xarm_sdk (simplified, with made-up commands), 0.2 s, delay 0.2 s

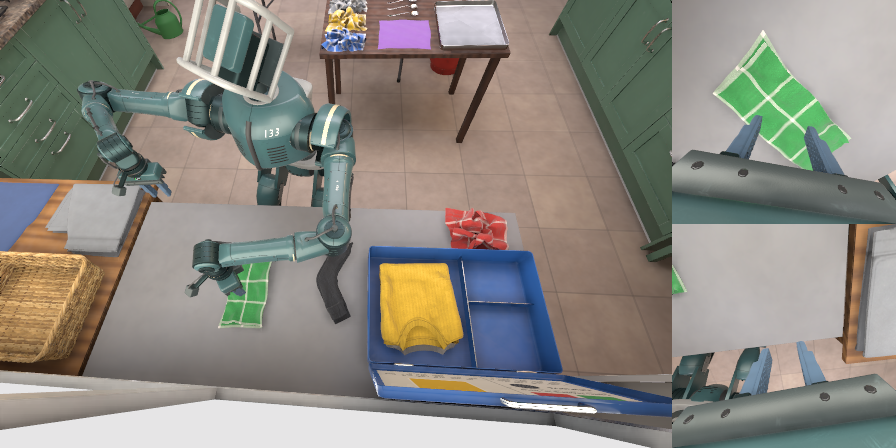R 319 -284 942, 0 0 -100, 34 -94 0, 36. L 500 54 871, 0 -2 -100, -65 -76 1, 60. Base. Camera 638 452 1725, -42 -18 -89, -31 95 -5
right.set_servo_cartesian([319.2, -284.0, 941.8, 180.0, -0.3, 20.0])
right.set_gripper_position(275)
left.set_servo_cartesian([500.5, 53.7, 871.0, 179.5, -0.8, -40.3])
left.set_gripper_position(462)
base.move(0.0, 0.0, 0.0)

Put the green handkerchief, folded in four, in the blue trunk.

right.set_servo_cartesian([309.5, -326.2, 952.1, 180.0, -0.2, 19.5])
left.set_servo_cartesian([485.6, 53.1, 878.6, 179.4, -0.4, -57.3])
base.move(-0.2, 0.0, 0.0)
